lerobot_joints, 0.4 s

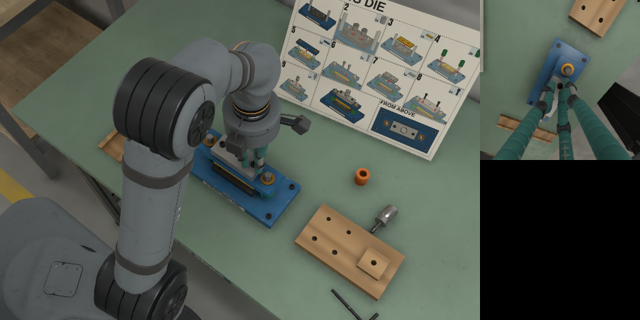R joints 61 -70 23 111 -14 52 -165, 470 -81 126, 0 0 -100, -33 -94 0, 20. Torso joints 784. Camera 111 -365 970, 36 32 -88, 61 -79 -4
{"j1.pos": 60.6, "j2.pos": -70.1, "j3.pos": 23.3, "j4.pos": 111.4, "j5.pos": -13.9, "j6.pos": 52.5, "j7.pos": -164.8, "grip.pos": 15, "t1.pos": 783.8}

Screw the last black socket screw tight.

{"j1.pos": 61.6, "j2.pos": -71.4, "j3.pos": 23.9, "j4.pos": 110.3, "j5.pos": -14.4, "j6.pos": 53.3, "j7.pos": -121.3, "grip.pos": 0, "t1.pos": 783.4}
